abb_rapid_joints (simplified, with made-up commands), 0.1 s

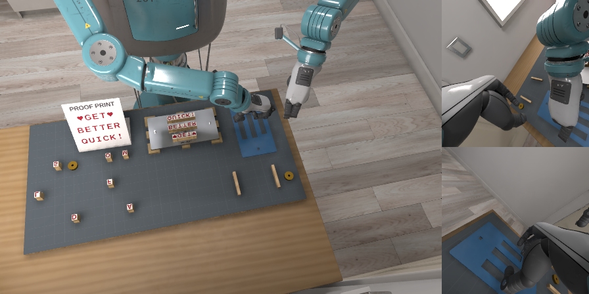R joints 73 -12 -90 61 78 -48 -21, 417 211 50, 1 -1 -100, 0 100 -1, 33, tips 15 14 108, 15 80 110, 6 43 74. L joints 92 72 -90 121 67 -53 31, 481 270 185, 0 0 -100, -91 42 0, 10, tips 15 -29 124, 15 -65 125, 7 -43 74. Torso joints 295. Base. Camera 868 -30 876, -41 14 -90, 22 97 5
T_ROB_R: MoveAbsJ [72.9,-12.0,-89.9,60.7,78.2,-47.8,-21.0], v10, fine, tool0;
T_ROB_R: g_MoveTo 32.6;
T_ROB_R: Set_thumb [15.3,13.9,108.5];
T_ROB_R: Set_index [15.3,79.9,109.8];
T_ROB_R: Set_middle [6.4,43.2,74.4];
T_ROB_L: MoveAbsJ [91.6,71.8,-89.7,121.0,67.0,-53.3,31.2], v10, fine, tool0;
T_ROB_L: g_MoveTo 10.0;
T_ROB_L: Set_thumb [15.3,-29.1,124.0];
T_ROB_L: Set_index [15.2,-65.1,125.3];
T_ROB_L: Set_middle [6.6,-43.2,73.6];
Set_torso [294.9];
Set_base [0.0,0.0,0.0];

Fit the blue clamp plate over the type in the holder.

T_ROB_R: MoveAbsJ [72.1,-12.5,-89.9,59.0,78.5,-47.3,-22.6], v80, fine, tool0;
T_ROB_R: g_MoveTo 33.1;
T_ROB_R: Set_thumb [15.2,13.4,109.0];
T_ROB_R: Set_index [15.1,79.8,109.9];
T_ROB_R: Set_middle [6.5,43.2,74.5];
T_ROB_L: g_MoveTo 9.9;
T_ROB_L: Set_thumb [15.1,-28.9,124.0];
T_ROB_L: Set_index [15.2,-65.7,125.5];
T_ROB_L: Set_middle [6.6,-43.3,73.4];
